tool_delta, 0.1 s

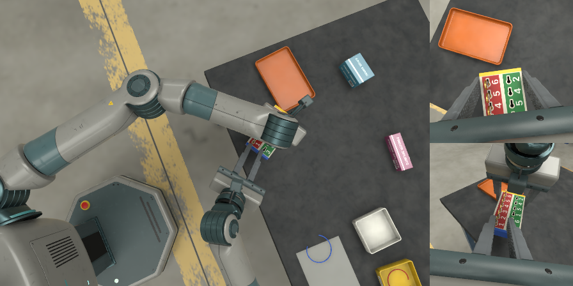R 107 868 76, 38 59 71, 88 1 -48, 23. L 201 932 183, 22 93 29, 80 0 -60, 80. Camera 1038, 0 99 11, 100 0 0

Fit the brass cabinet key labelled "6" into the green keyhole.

R516496526497501501500 L502490499505500488490
